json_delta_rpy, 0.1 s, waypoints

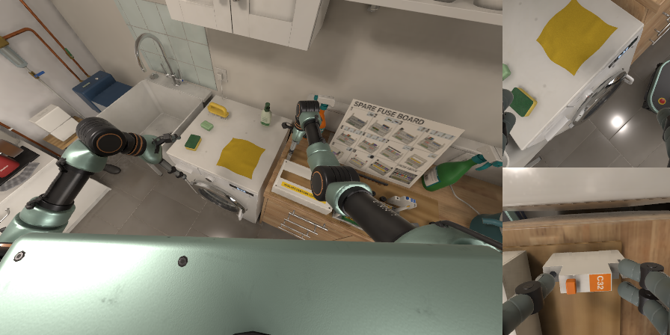R 624 -195 78, 0 0 -100, 91 -40 0, 57, tips 0 -38 146, 12 37 146, -12 37 146. L 438 270 257, 35 -32 -88, -92 -32 -25, 126, tips 0 75 145, 12 -74 147, -12 -74 147. Base. Camera 120 3 760, 49 1 -87, 3 -100 0

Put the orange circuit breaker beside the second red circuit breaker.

{"right": {"position": {"x": 0.1, "y": -0.1, "z": -1.1}, "rotation": {"roll": 0.2, "pitch": -0.2, "yaw": 0.3}, "grip": 0.37, "thumb": {"thumb_x": 0.0, "thumb_y": 8.0, "thumb_z": 0.0}, "index": {"index_x": 0.0, "index_y": -8.0, "index_z": 0.0}, "middle": {"middle_x": 0.0, "middle_y": -8.0, "middle_z": 0.0}}, "left": {"position": {"x": -0.3, "y": -0.4, "z": 0.2}, "rotation": {"roll": -0.1, "pitch": 0.1, "yaw": -0.1}}, "base": {"forward": -0.1, "left": -0.2, "turn_left": 0.0}}
